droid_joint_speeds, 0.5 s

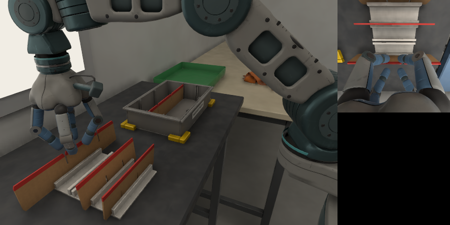R joints 8 -34 43 57 1 80 -27, 668 191 82, 0 0 -100, 61 79 0, 36, tips 0 -28 158, 28 0 157, 0 27 157, -27 0 157. Torso joints 538. Camera 260 426 357, 49 -75 -44, -84 -54 -1

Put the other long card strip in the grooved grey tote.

[0.03, -0.04, 0.03, 0.09, 0.00, -0.11, 0.01, 0.91, 0.000, 0.010, -0.002, -0.012, 0.000, -0.002, 0.000, -0.011, -0.002, 0.011, 0.000, -0.002, 0.000]
